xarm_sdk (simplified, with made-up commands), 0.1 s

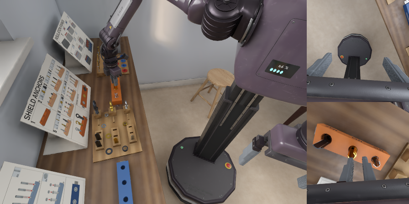R 16 -681 97, 0 0 -100, 44 90 0, 18. L 375 -19 385, 0 0 -100, 0 -100 0, 110. Base. Camera 593 -226 730, -63 -22 -75, -39 92 5
right.set_servo_cartesian([16.2, -681.4, 97.0, -180.0, 0.2, 154.2])
right.set_gripper_position(138)
left.set_servo_cartesian([374.9, -19.3, 384.8, -179.8, 0.1, 0.0])
left.set_gripper_position(850)
base.move(0.0, 0.0, 0.0)

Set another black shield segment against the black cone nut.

right.set_servo_cartesian([50.8, -670.2, 110.1, -180.0, 0.1, 151.4])
right.set_gripper_position(157)
left.set_servo_cartesian([375.3, -19.0, 384.7, -179.9, 0.1, 0.0])
